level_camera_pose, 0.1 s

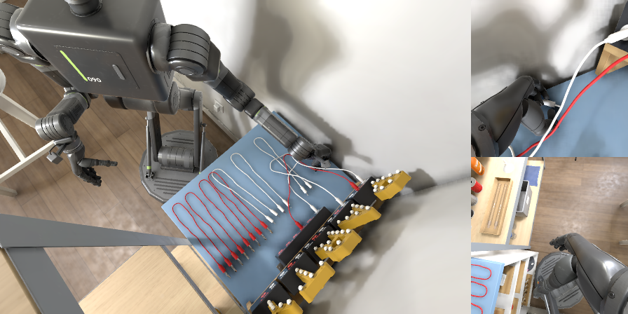R -443 819 239, 69 72 -12, -68 57 -45, 96, tips 15 -12 123, 21 106 124, 4 106 125, -13 107 122, -28 104 102. L 400 944 320, 27 91 -32, -76 0 -65, 12, tips 18 -27 106, 17 -66 108, 6 -43 74, -10 -40 66, -22 -39 59. Base. Camera 940, 3 94 35, 100 -3 0
R389705310569572488432557455096t500500500i500500500m500500500r500500500l500500500 L600736330527591468424500435012t500500500i500500500m500500500r500500500l500500500 B500500500

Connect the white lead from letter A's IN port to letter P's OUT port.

L600736330527591468424500435008t500495500i501505500
